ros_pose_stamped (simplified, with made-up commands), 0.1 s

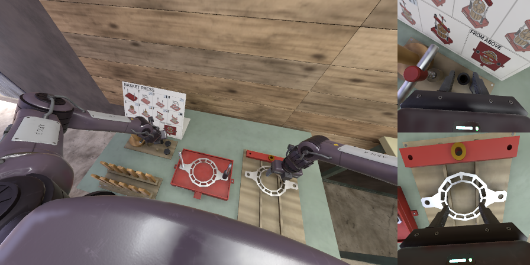R 451 -295 87, 0 0 -100, 1 -100 0, 72. L 531 376 60, 46 21 -86, 42 -91 0, 42. Base. Camera 127 19 790, 56 15 -82, 26 -97 0
right_pose: {position: {x: 0.4508, y: -0.2953, z: 0.0867}, orientation: {x: 1.000, y: 0.003, z: 0.000, w: 0.001}}
right_gripper: {position: 0.0717}
left_pose: {position: {x: 0.5314, y: 0.3761, z: 0.0596}, orientation: {x: -0.942, y: -0.210, z: -0.254, w: 0.055}}
left_gripper: {position: 0.0424}
base: {forward: 0.0000, left: 0.0000, turn_left: 0.000}

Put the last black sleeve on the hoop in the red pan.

right_pose: {position: {x: 0.4504, y: -0.2951, z: 0.0870}, orientation: {x: 1.000, y: 0.003, z: 0.000, w: 0.000}}
left_pose: {position: {x: 0.5315, y: 0.3758, z: 0.0549}, orientation: {x: -0.942, y: -0.210, z: -0.255, w: 0.055}}
